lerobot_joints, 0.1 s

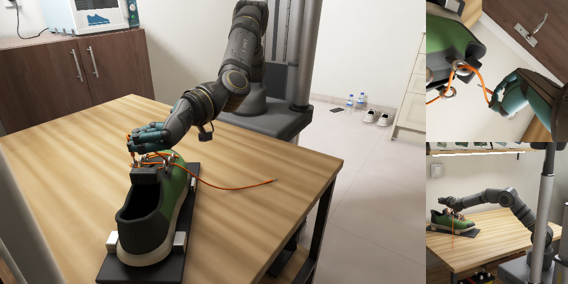R joints -34 40 -8 74 -114 35 46, 700 191 992, 74 -66 -14, 67 73 7, 0, tips 14 32 91, 16 44 92, 6 37 55. Torso joints 424. Base. Camera 893 537 1193, -66 -57 -48, -64 77 -4
{"j1.pos": -34.1, "j2.pos": 40.5, "j3.pos": -8.4, "j4.pos": 74.5, "j5.pos": -114.3, "j6.pos": 35.5, "j7.pos": 46.2, "grip.pos": 0, "thumb_x.pos": 14.1, "thumb_y.pos": 31.9, "thumb_z.pos": 90.7, "index_x.pos": 15.8, "index_y.pos": 43.6, "index_z.pos": 92.1, "middle_x.pos": 5.8, "middle_y.pos": 37.1, "middle_z.pos": 54.5, "t1.pos": 424.0, "forward.pos": 0.0, "left.pos": 0.0, "turn_left.pos": 0.0}

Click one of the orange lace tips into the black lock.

{"j1.pos": -34.6, "j2.pos": 41.3, "j3.pos": -8.6, "j4.pos": 74.8, "j5.pos": -117.1, "j6.pos": 38.3, "j7.pos": 51.2, "grip.pos": 0, "thumb_x.pos": 15.1, "thumb_y.pos": 37.4, "thumb_z.pos": 88.1, "index_x.pos": 16.9, "index_y.pos": 38.6, "index_z.pos": 89.1, "middle_x.pos": 5.8, "middle_y.pos": 37.1, "middle_z.pos": 54.8, "t1.pos": 424.0, "forward.pos": 0.0, "left.pos": 0.2, "turn_left.pos": 0.0}
